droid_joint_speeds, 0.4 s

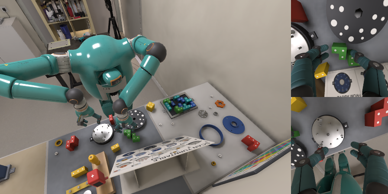R joints 118 72 -107 131 -80 66 7, 342 -186 116, 1 -1 -100, -35 -94 1, 56, tips 0 -37 145, 12 36 146, -12 36 146. L joints 122 28 -114 91 -62 55 140, 438 -12 61, 0 0 -100, 38 93 0, 55, tips 0 37 146, 12 -36 147, -12 -36 147. Torso joints 475. Base. Camera 818 -41 787, -60 25 -76, 40 91 -2

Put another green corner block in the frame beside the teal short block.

[0.00, 0.00, 0.00, 0.00, 0.00, 0.00, 0.00, 0.55, 0.000, 0.000, 0.000, 0.000, 0.000, 0.000, 0.000, 0.000, 0.000, -0.05, -0.04, -0.03, -0.02, -0.04, -0.05, 0.02, 0.59, 0.000, 0.004, 0.004, 0.000, -0.001, 0.001, 0.000, -0.001, 0.001, 0.000, 0.000, 0.000, 0.000]
